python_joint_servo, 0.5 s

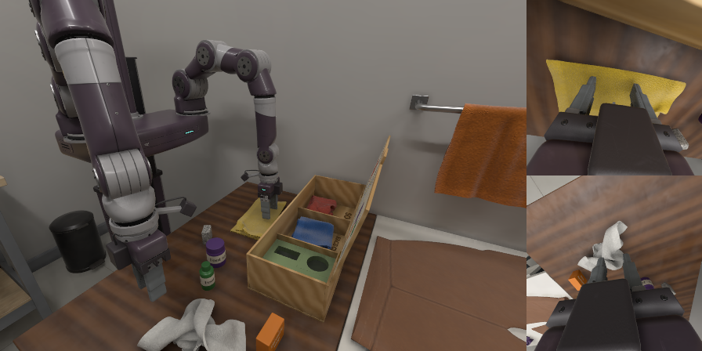R joints 22 50 9 98 -1 23 79, 446 -344 163, 0 -1 -100, -99 17 0, 32. L joints -3 55 33 88 13 1 -4, 416 166 35, 5 -1 -100, 11 -99 1, 64. Torso joints 841. Base. Camera 793 -530 532, -46 79 -41, 87 50 -1
right.servo_j([0.380, 0.866, 0.150, 1.719, -0.016, 0.405, 1.378])
right.gripper.move(0.032)
left.servo_j([-0.061, 0.961, 0.576, 1.534, 0.232, 0.021, -0.062])
left.gripper.move(0.064)
torso.move(0.841)
base.move(0.000, 0.000, 0.000)

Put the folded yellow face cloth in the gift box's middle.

left.servo_j([-0.060, 1.001, 0.560, 1.512, 0.225, 0.020, -0.056])
